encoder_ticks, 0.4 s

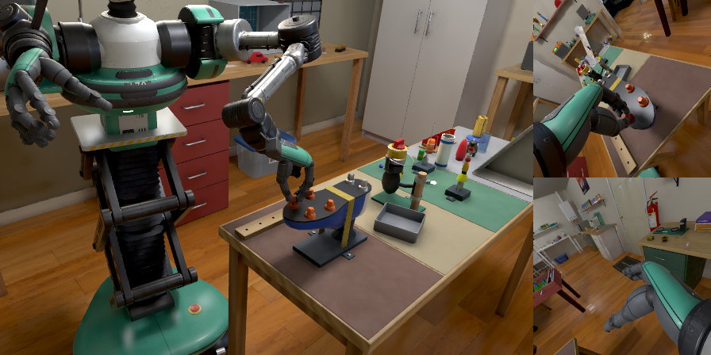R joints 62 64 -35 133 -141 78 -60, 527 -187 409, 63 56 -54, 70 -72 6, 96, tips 15 -12 123, 21 106 124, 4 106 125, -13 107 122, -28 104 102. L joints 109 30 -113 92 76 -106 139, 520 206 174, -2 7 -100, -15 -99 -6, 6, tips 15 -37 124, 23 -57 125, 6 -59 126, -10 -43 56, -22 -42 50. Torso joints 266. Base. Camera 1136 -254 614, -75 47 -46, 51 86 5
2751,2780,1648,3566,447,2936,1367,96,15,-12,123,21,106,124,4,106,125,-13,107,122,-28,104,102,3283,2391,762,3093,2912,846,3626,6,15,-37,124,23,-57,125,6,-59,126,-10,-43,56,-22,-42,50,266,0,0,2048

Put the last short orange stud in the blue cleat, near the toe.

2751,2779,1648,3566,446,2936,1367,96,15,-12,123,21,106,124,4,106,125,-13,107,122,-28,104,102,3279,2393,762,3092,2909,847,3626,0,14,-46,121,23,-53,124,6,-51,122,-10,-42,56,-21,-41,51,266,0,0,2048
